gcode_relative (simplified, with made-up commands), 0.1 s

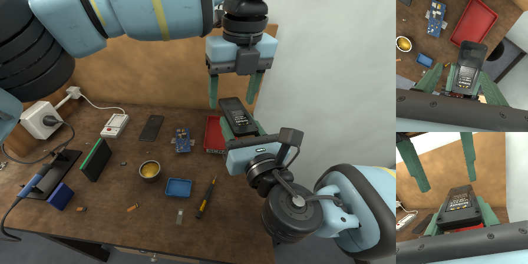R 544 -37 147, 94 34 1, 34 -94 0, 52. L 553 -18 198, 0 0 -100, 32 -95 0, 72. Base. Head 8 45. Camera 236 11 411, 70 10 -71, 14 -99 0

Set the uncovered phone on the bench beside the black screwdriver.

T1 G91 G1 X0.0 Y0.0 Z0.0 A0.0 B0.0 C0.0 S42.4
T2 G91 G1 X-0.9 Y-3.7 Z-6.7 A0.1 B0.0 C0.3 S72.3
